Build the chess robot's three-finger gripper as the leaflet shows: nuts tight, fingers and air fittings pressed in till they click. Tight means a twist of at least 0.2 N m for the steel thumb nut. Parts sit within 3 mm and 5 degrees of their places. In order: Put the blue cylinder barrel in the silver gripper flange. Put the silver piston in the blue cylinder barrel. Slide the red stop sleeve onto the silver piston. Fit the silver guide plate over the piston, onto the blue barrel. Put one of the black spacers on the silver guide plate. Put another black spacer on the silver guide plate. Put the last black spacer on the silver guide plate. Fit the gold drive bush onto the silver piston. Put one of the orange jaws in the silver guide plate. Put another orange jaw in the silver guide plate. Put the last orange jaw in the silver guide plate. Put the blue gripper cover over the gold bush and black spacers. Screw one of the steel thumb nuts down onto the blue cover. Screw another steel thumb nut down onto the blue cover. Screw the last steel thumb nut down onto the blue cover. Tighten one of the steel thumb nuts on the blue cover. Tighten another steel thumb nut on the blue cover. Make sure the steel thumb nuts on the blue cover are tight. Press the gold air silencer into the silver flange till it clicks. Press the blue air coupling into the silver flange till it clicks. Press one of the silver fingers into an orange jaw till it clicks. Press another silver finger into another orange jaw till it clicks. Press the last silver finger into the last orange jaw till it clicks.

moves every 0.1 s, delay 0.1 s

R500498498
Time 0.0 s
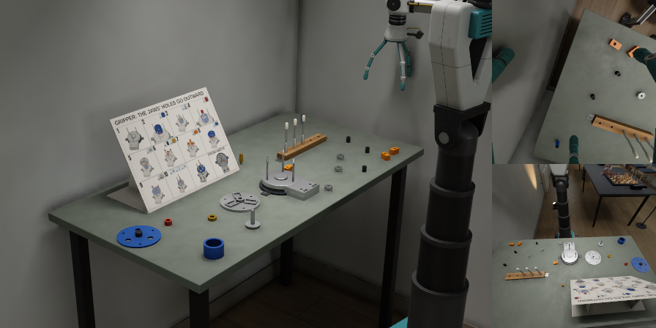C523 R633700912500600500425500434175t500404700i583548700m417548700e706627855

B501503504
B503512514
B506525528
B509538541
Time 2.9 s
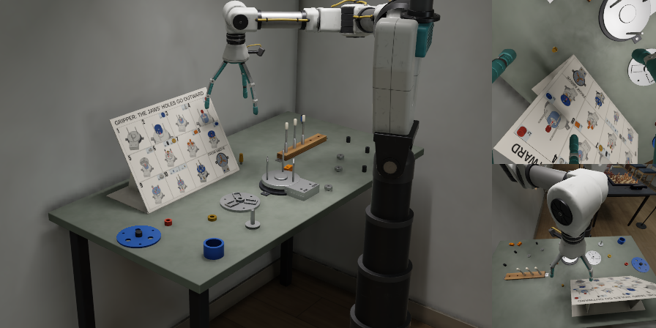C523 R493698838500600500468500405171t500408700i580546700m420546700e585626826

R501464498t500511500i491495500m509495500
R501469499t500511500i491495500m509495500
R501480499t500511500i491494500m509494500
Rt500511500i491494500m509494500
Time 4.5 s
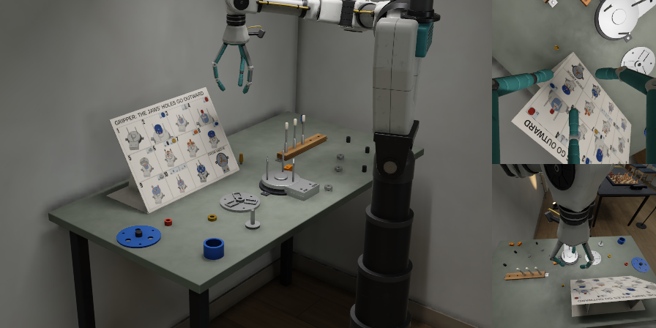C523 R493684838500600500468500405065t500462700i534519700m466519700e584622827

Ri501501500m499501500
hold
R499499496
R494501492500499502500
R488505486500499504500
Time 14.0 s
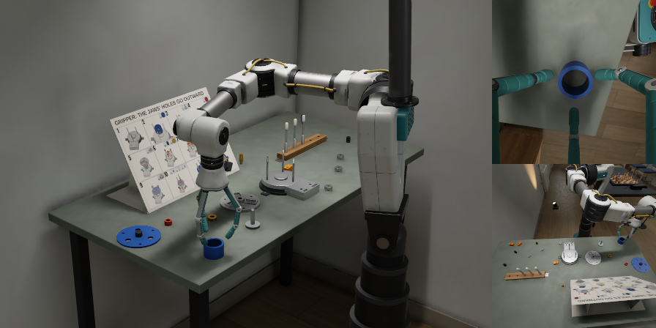C523 R480744701500600500552500414066t500461700i534520699m466520699e514659781

hold
R501509499
R502517499499500500500
R502523499
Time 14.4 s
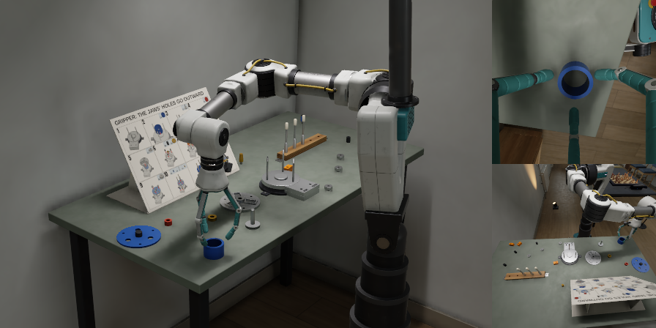C523 R480745701500600500552500414066t500461700i534520699m466520699e514659781

R501521500
R500513499500500500500
hold
hold
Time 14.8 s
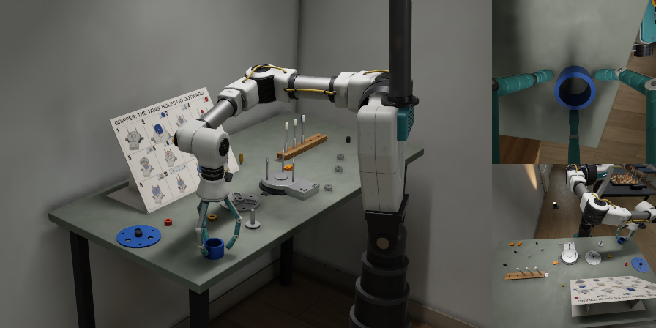C523 R480752701500600500552500414066t500461700i534520699m466520699e514664781

R501500499
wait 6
Rt500506500i495497500m505497500
Rt500511500i491495500m509495500
Rt500504499i495497499m505497499
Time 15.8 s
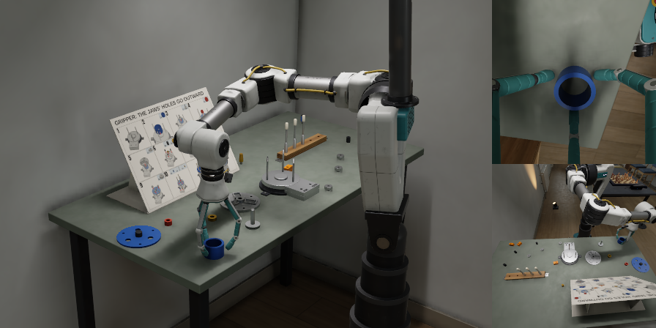C523 R480752701500600500552500414059t500464700i531518699m469518699e514664781

Rt500501500i499500500m501500500
Rt500504499i495497499m505497499
Rt500511499i488493498m512493498
Rt500515496i482490495m518490495
Rt500515496i482490495m518490495
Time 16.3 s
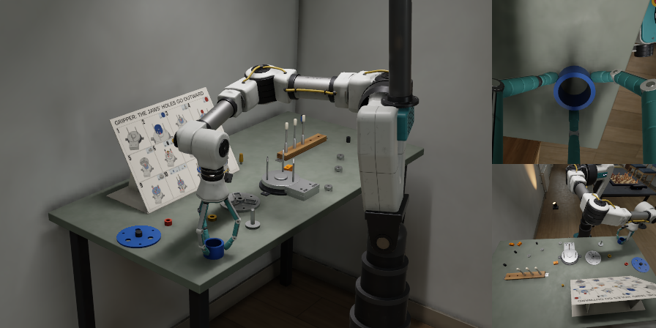C523 R480752701500600500552500414051t500469699i528516699m472516699e514664781

R502495502
R503487506t500513497i482489495m518489495
R508479516
R513474529
